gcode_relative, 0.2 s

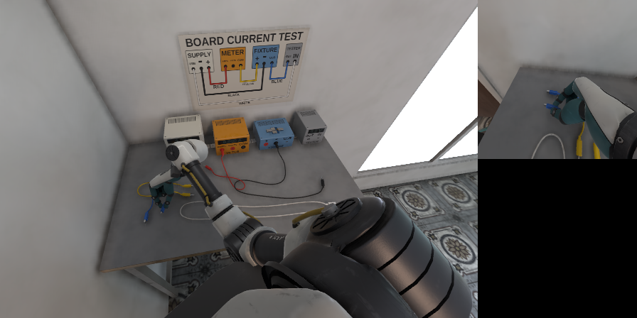R 476 -74 62, -33 34 -88, 72 69 0, 0, tips 15 39 124, 16 56 125, 7 44 65, -9 41 57, -21 40 52. Base. Head -40 49. Camera 53 -52 685, 50 -42 -75, -64 -77 0

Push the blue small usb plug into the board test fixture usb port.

G91 G1 X-13.2 Y-25.9 Z4.8 A0.2 B0.3 C-8.2 S0.0
M100 (middle) 0.0 1.1 -0.6
M100 (ring) -0.9 0.8 -0.6
M100 (little) -0.4 0.9 -1.0
